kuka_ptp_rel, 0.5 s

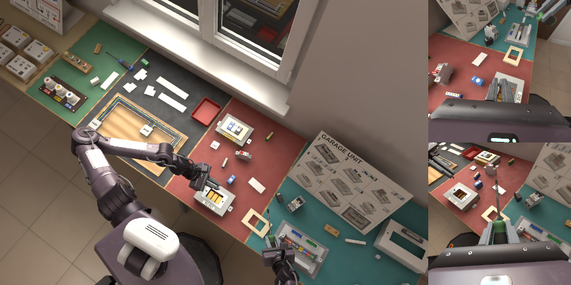R joints 68 87 -96 130 -25 -2 -114, 415 -178 166, 41 58 -71, 82 -57 0, 26. L joints 10 75 -42 127 -28 -6 -126, 401 128 139, 38 -65 -65, -87 -50 0, 8. Torso joints 807. Base. Camera 146 -132 1508, 26 28 -92, 75 -66 1

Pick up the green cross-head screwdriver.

R: PTP_REL {A1 -0.01, A2 0.03, A3 -0.02, A4 0.10, A5 0.03, A6 -0.08, A7 -0.01}
R: GRIP(0.0)
L: PTP_REL {A1 0.31, A2 -13.23, A3 -6.57, A4 -8.40, A5 -0.66, A6 -3.79, A7 -12.11}
L: GRIP(6.3)
